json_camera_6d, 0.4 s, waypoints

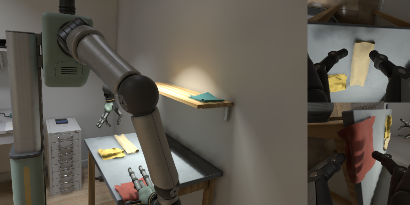R -63 366 859, -46 24 85, -15 -97 19, 50, tips 0 -35 145, 23 103 129, 0 33 147, -23 102 129. L -261 137 1430, 10 97 21, 87 -19 45, 40, tips 0 30 145, 23 -100 132, 0 -28 147, -23 -100 131. Base. Camera 560, 7 -97 -22
{"right": {"position": [-0.063, 0.366, 0.859], "rotation": [-0.875, 0.035, -0.483, -0.146, -0.970, 0.193], "gripper": 0.050, "thumb": [0.000, -0.035, 0.145], "index": [0.023, 0.103, 0.129], "middle": [0.000, 0.033, 0.147], "ring": [-0.023, 0.102, 0.129]}, "left": {"position": [-0.261, 0.137, 1.430], "rotation": [-0.481, -0.138, 0.866, 0.871, -0.192, 0.453], "gripper": 0.040, "thumb": [0.000, 0.030, 0.145], "index": [0.023, -0.100, 0.132], "middle": [0.000, -0.028, 0.147], "ring": [-0.023, -0.100, 0.131]}, "base": [0.000, 0.000, 0.000]}

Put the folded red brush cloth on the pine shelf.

{"right": {"position": [-0.063, 0.368, 0.859], "rotation": [-0.879, 0.042, -0.475, -0.100, -0.990, 0.097], "gripper": 0.035, "thumb": [0.000, -0.027, 0.145], "index": [0.023, 0.103, 0.129], "middle": [0.000, 0.024, 0.147], "ring": [-0.023, 0.103, 0.129]}, "left": {"position": [-0.261, 0.137, 1.430], "rotation": [-0.481, -0.137, 0.866, 0.870, -0.192, 0.453], "gripper": 0.040, "thumb": [0.000, 0.030, 0.145], "index": [0.023, -0.103, 0.128], "middle": [0.000, -0.028, 0.147], "ring": [-0.023, -0.103, 0.128]}, "base": [0.000, 0.000, 0.000]}
